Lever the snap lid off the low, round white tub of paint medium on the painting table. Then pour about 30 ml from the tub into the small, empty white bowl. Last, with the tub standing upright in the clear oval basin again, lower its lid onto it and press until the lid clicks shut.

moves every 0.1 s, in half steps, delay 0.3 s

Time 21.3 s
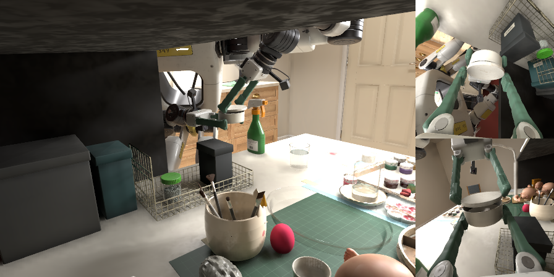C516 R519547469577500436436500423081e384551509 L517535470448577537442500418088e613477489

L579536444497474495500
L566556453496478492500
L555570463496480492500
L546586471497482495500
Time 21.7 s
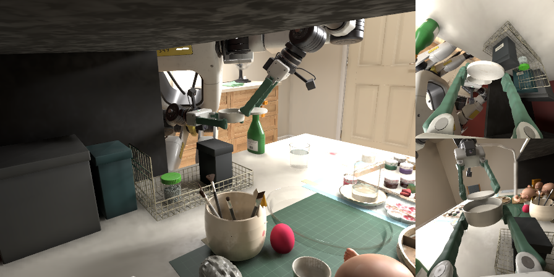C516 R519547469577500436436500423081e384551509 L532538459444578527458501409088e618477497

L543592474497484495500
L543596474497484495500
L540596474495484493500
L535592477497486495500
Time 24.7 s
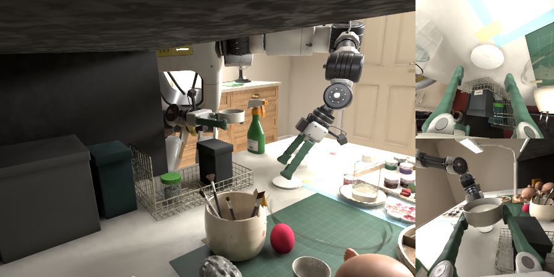C516 R519547469577500436436500423081e384551509 L553579446444583509483500401104e621486502

L449398520507502535500
L452400523507502535497
L457400526507500535500
L457402532507500538500
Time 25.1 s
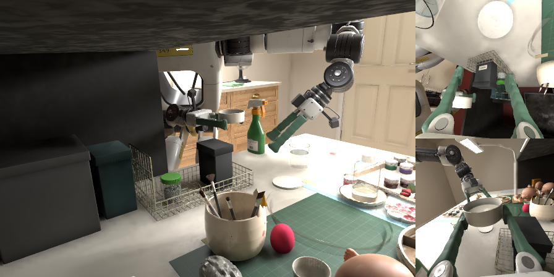C516 R519547469577500436436500423081e384551509 L543558449429570511484499401104e623482508

L455418544507500535500
L452440551505502531500
L447464557505500525500
L448480558503500521500
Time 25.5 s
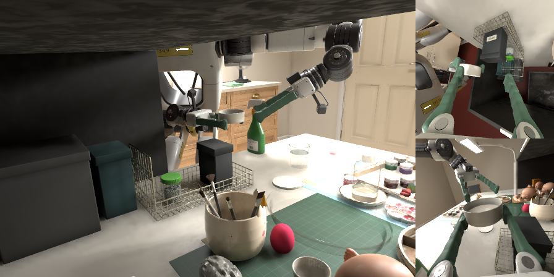C516 R519547469577500436436500423081e384551509 L532535457413547515483500401101e627480518

L460488547503500515500
L474494531502500513500
L487498512
hold
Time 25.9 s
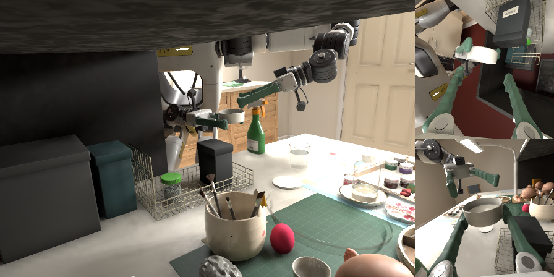C516 R519547469577500436436500423081e384551509 L522530468408535516483500402101e628478524

L500502500
hold
hold
hold
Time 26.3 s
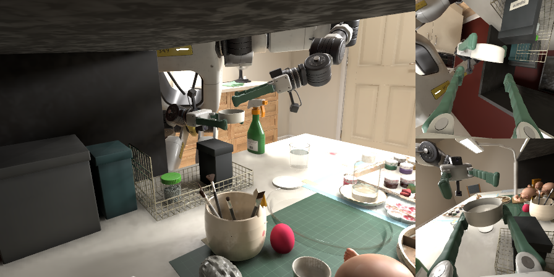C516 R519547469577500436436500423081e384551509 L520529470406531516483500402101e629478526

L494506500
L487516502
L481526505
L475532505
L479532506
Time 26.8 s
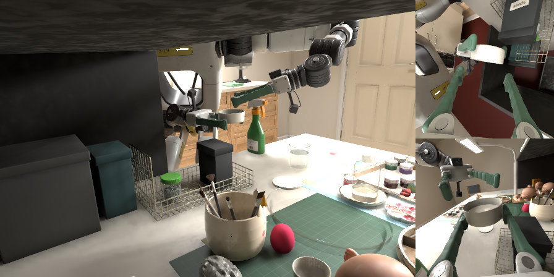C516 R519547469577500436436500423081e384551509 L519530470406531516483500402101e628478526

L486526504
L493516502
L497508500
L498502499
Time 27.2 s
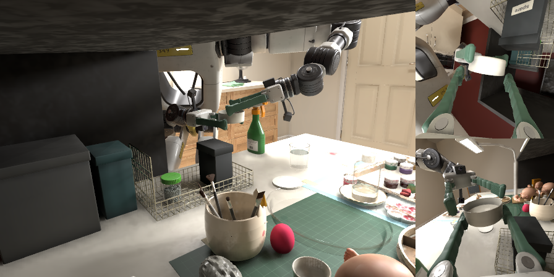C516 R519547469577500436436500423081e384551509 L514537471406530517482500402101e627480521

hold
hold
L500500500500500500468
hold
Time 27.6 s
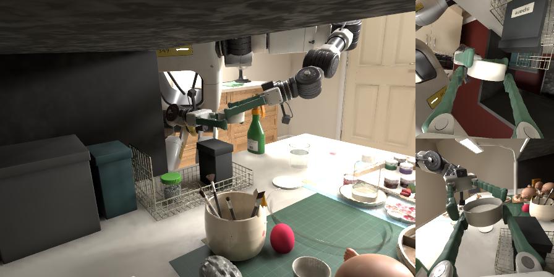C516 R519547469577500436436500423081e384551509 L514538471406531516483500402101e627481520

hold
hold
hold
hold
hold
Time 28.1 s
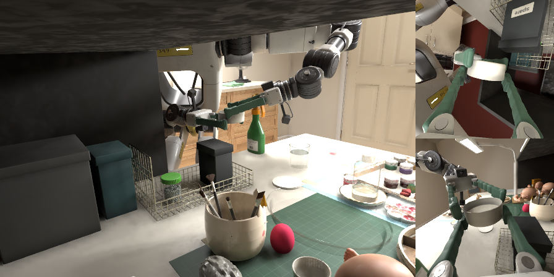C516 R519547469577500436436500423081e384551509 L514538471406531516483500402085e627481520

hold
hold
hold
hold
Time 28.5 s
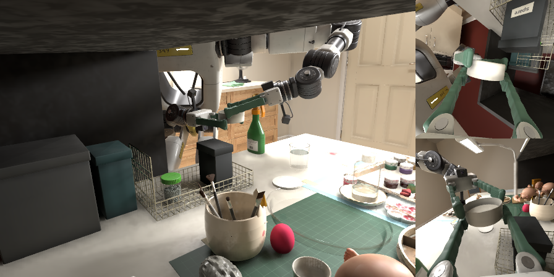C516 R519547469577500436436500423081e384551510 L514538471406531516483500402082e627481520

hold
hold
hold
R500500500500500500525
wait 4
L500498500
hold
hold
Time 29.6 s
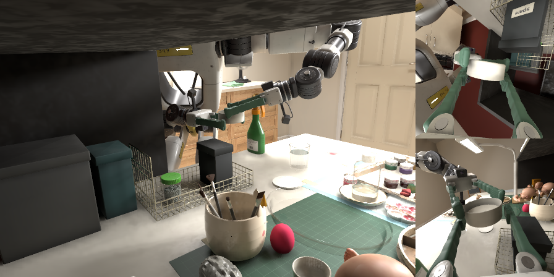C516 R519547469577500436436500423103e384551510 L514538471406531517483500402082e627481520

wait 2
R493500505
R483500514
R467500527
R452498541
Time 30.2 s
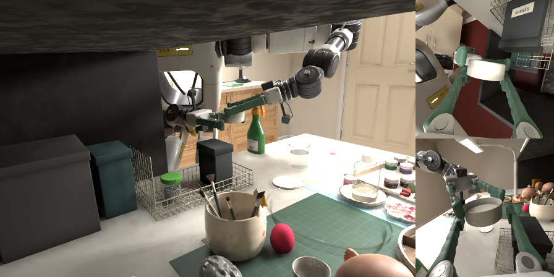C516 R519547469577500436436500423106e384551510 L514538471406531517483500402082e627480520

R443500549e451512527
R438500552e449512533
R436500554e447512539
R436500554e447512541
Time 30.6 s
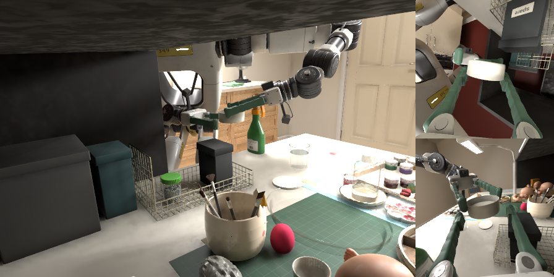C516 R512547474577500436436500423106e378553513 L514538471406531516483500402082e627480521

R446500546e453510537
R462500533
R480500517
R492500506
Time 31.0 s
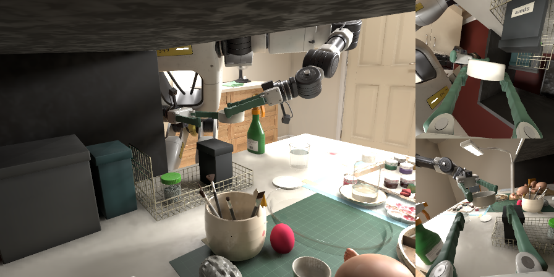C516 R499547486577501436436500423106e366555520 L514538471406531516483500402082e627480520

hold
hold
hold
L503500487500494500500
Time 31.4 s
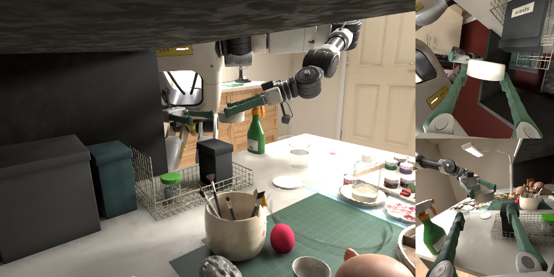C516 R493547490577500436436500423106e361556524 L514538471406531516483500402082e627480520

L507498470500488500500
L515496445500480500500
L520496423500470500500
L524496410500466500500
L525496406500464500500
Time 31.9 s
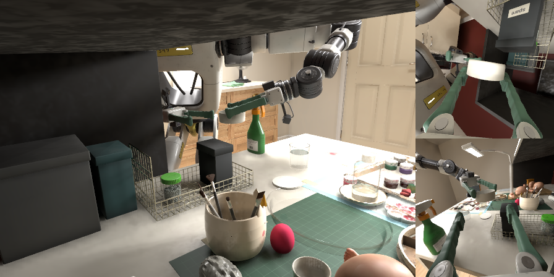C516 R493547490577500436436500423106e361556524 L515538467405531511488500401082e628480521

L527500405500462497500
L530506405501462496500
L533512405502462494500
L533516405504464493500
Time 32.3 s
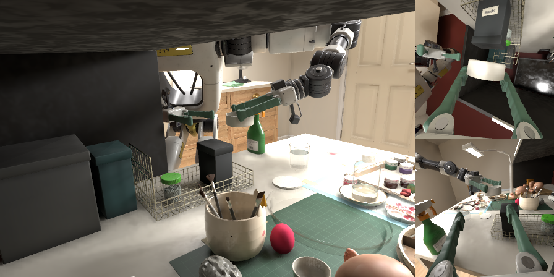C516 R493547490577500436436500423106e361556524 L519537450405531491509500400082e628480522

L533516405502464491500
L534518403502464491500
L532520406505464491500
L530522408509466492500
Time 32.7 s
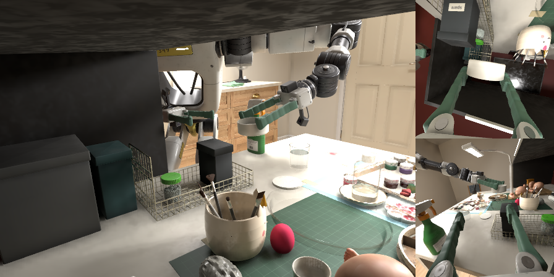C516 R493547490577500436436500423106e361557524 L527540427414536465538501408082e627481519

L526524410514468493500e486510454
L524526410518470494500e480506444
L522526409521470494500e473506436
L521528410524472494500e469504432
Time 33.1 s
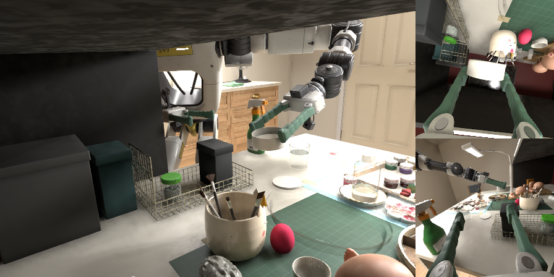C516 R493547490577500436436500423106e361556524 L534544407427542447560503420082e624484511

L519528412524472494500e464504431
L521528413524472494500
L520526417524472494500
R500500500 L518524423521474494500
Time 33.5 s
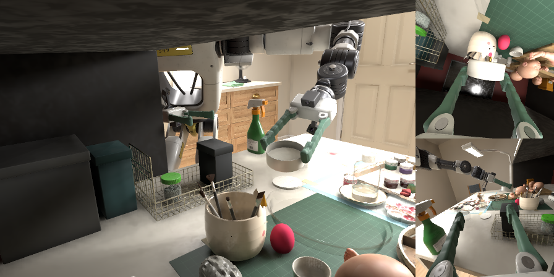C516 R493547490577500436436500423106e361557524 L539549390438552441573512433082e620484501

L512518442515482494500
L508512462511488496500
L504504483
hold
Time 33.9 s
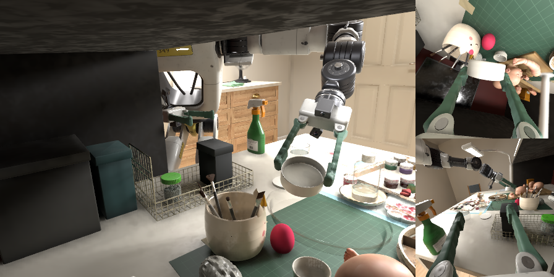C516 R493547490577500436436500423106e361557524 L543555372452564440585519451082e611485486

hold
hold
hold
hold
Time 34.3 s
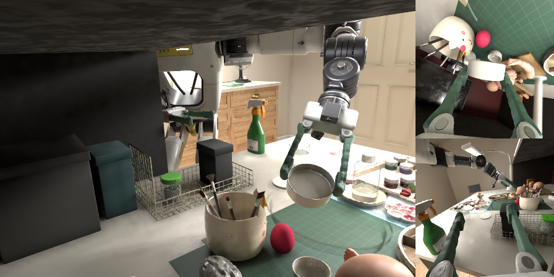C516 R493547490577500436436500423106e361557524 L544556367456568441588520457082e607485481

hold
L500500500
hold
hold
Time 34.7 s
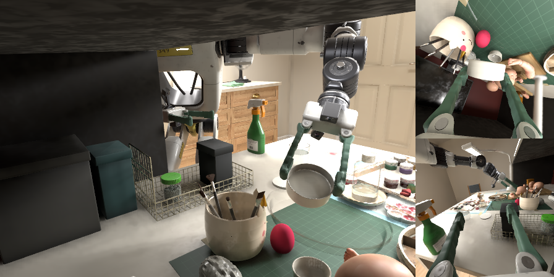C516 R493547490577500436436500423106e361557524 L544556367456568441588520457082e607485481

L500500497502496504500
L498502496505492507500
L496504492510486513500
L496504486512480520500
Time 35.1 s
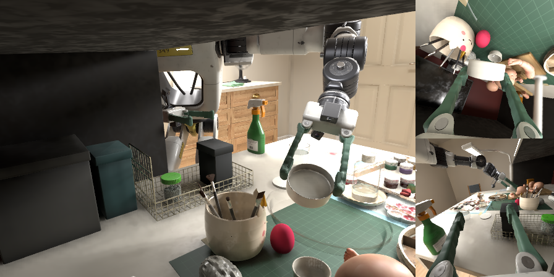C516 R493547490577500436436500423106e361557524 L544556367456568441588520457082e607485481

L496504483515476523500
L494504485515474523500
L494504485515474523500
L494502485512476523500
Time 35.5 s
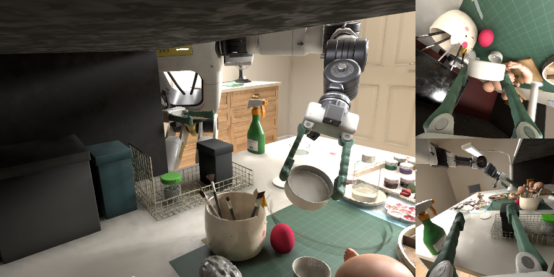C516 R493547490577500436436500423106e361557524 L544557365455567441589531467082e606487480

L494506485515476523500
L496504483515476523500
L494504485515476523500
L494504485513474524500
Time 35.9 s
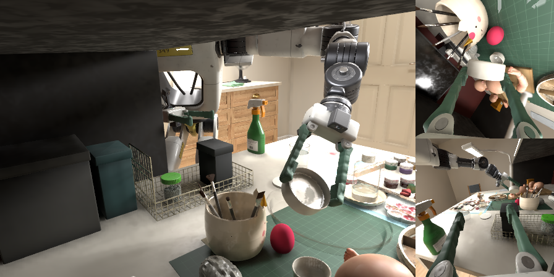C516 R493547490577500436436500423106e361557524 L542558362455566439586549488082e604489478

L494504485513474524500
L496506483515476523500
L496504483515476523500e488506490
L494504485515476523500e488508490
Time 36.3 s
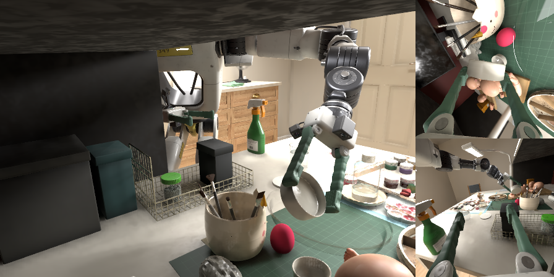C516 R493547490577500436436500423106e361557524 L541559358454564438576564510082e602492476

L494504485513474524500e491512495
L496506486513474524500e491512492
L497504485515476523500
L496504483516476524500
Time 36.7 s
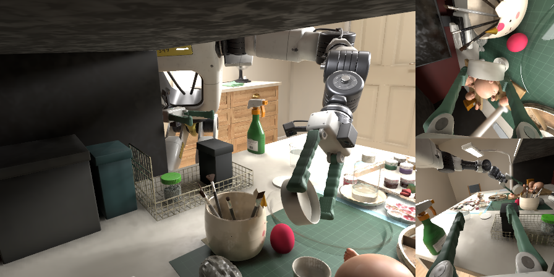C516 R493547490577500436436500423106e361556524 L540560355455563437560574530082e599494474

L493504484516474524500
L497504485515474523500
L498508487513476522500
L499510492513476524500
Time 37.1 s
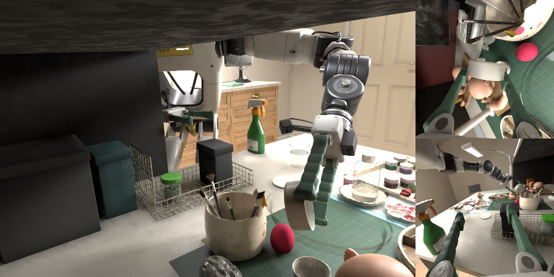C516 R493547490577500436436500423106e361557524 L539561352455562435539579548082e596497472

L499510492513476524500
L501512496515476523500
L500512494515474523500
L501514496515474523500
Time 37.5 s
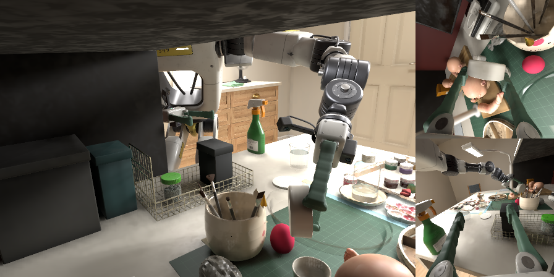C516 R493547490577500436436500423106e361557524 L539563349457561434511577563082e594501471

L501514496513476524500
L502512494513476524500
L500512494515476523500
L500514494515476523500
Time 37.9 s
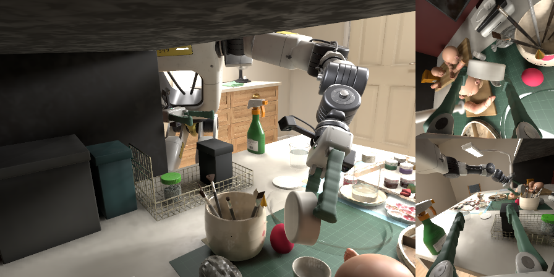C516 R493547490577500436436500423106e361557524 L539566347459561432489570570082e593504471

L500512494515476523500
L502512494513476524500
L501514496515476523500
L501512496513478522500
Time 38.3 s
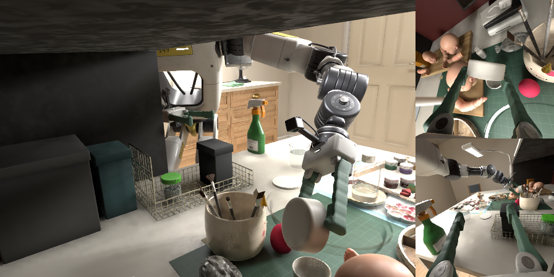C516 R493547490577500436436500423106e361557524 L539569346460561432464558573082e591507471

L500508497510482516500
L501506498505490510500
L501500498502496504500
L500498500502498501500
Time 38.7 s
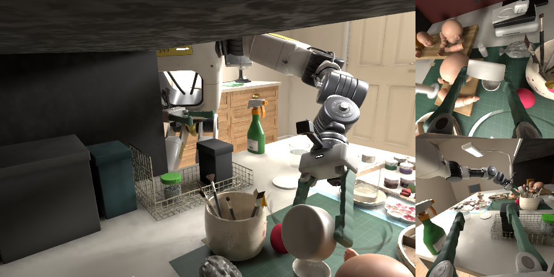C516 R493547490577500436436500423106e361557524 L539572345462561431440541569082e588511471

hold
L498500499
hold
L500500500
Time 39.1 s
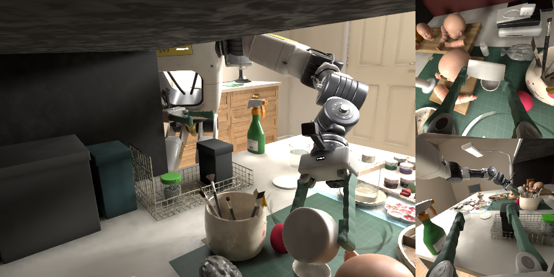C516 R493547490577500436436500423106e361557524 L539572345462562431437537568082e588511471

hold
hold
hold
hold
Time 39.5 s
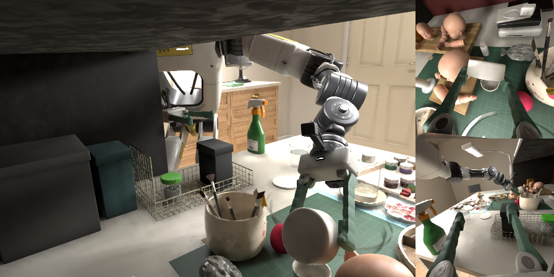C516 R493547490577500436436500423106e361557524 L539572345462562431437537568082e588511470

L500386500499500502500e527450502
L500272500496500502500e543404499
L505340504
L497562503503502500500
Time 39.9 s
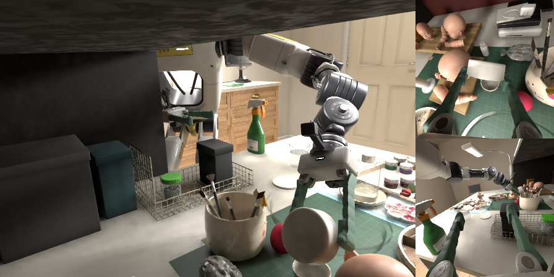C516 R493547490577500436436500423106e361557524 L539572345462562431437537568082e588511470

L497692495
L502556494e499522507
L504344501496498502500e528434500
L502346510498498499500
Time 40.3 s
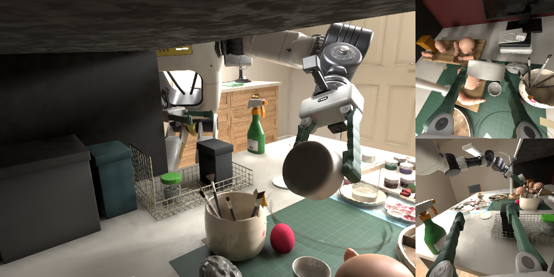C516 R493547491577500436436500423106e361557524 L539557345462562431437537568082e590507470

L498558509503500497500
L498696493504502498500
L505564491500500503500
L504346501496498502500e528438500
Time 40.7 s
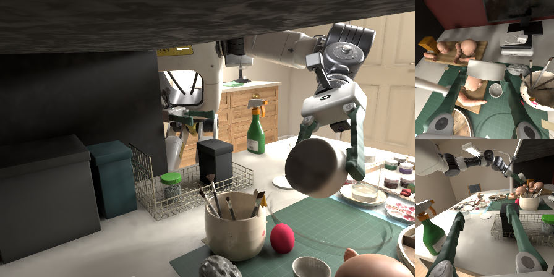C516 R493546491577500436436500423106e361556524 L539542346462560429436538567082e593498470

L501346511e521434494
L495556509503502497500e488516495
L496698492504502501500
L506566490500500503500
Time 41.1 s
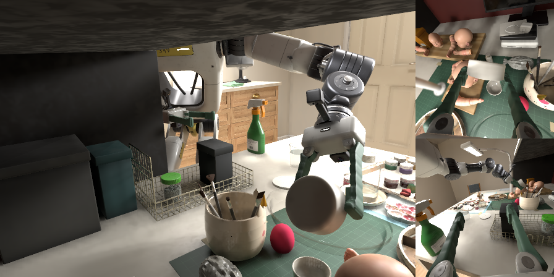C516 R494547489577500436436500423106e361557524 L540550344462559429436538566082e593502471

L504348501496498502500
L500346513
L495556509503502497500
L498700493504502498500e470572501
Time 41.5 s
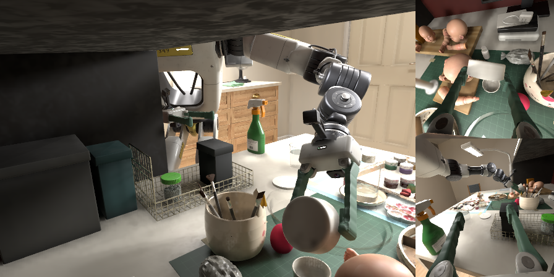C516 R494548489577501436436500423106e361557524 L539563343461560430436537568082e591507471

L506568490e498518506
L506346500496498502500e527438499
L500348513
L494558510503500497500
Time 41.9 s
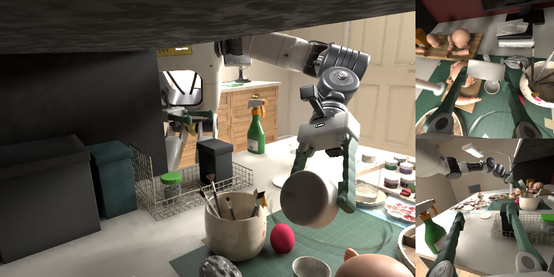C516 R493547491577500436436500423106e361557524 L539563345462561431437537568082e590507470

L496700492506502500500
L505568488502500501500
L504348501496498502500e525436498
L500348513
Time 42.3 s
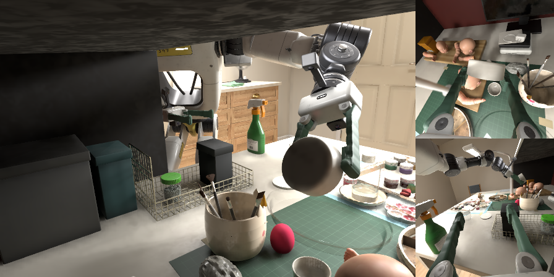C516 R492546492577499436436499423106e361557524 L539549346463561430437539567082e592502470

L495558509503502497500
L496702492
L505568488
L504350501497498503500e527436502
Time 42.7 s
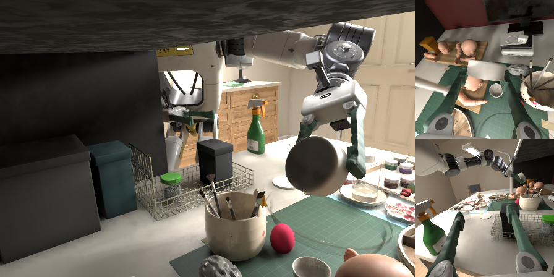C516 R493546491577500436436499423106e361556524 L540541346463560429436539566082e593498470

L500346513
L497558510503502497500
L496702492504502498500
L505570488502500501500
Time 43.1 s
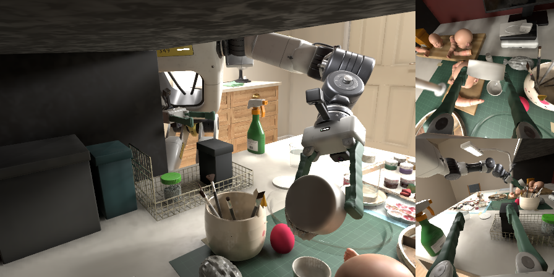C516 R494547489577500436436500423106e361557524 L540549344462559429436538566082e593502471

L504350501496498502500e527440502
L501348514
L495558509504502498500
L496722492506502500500
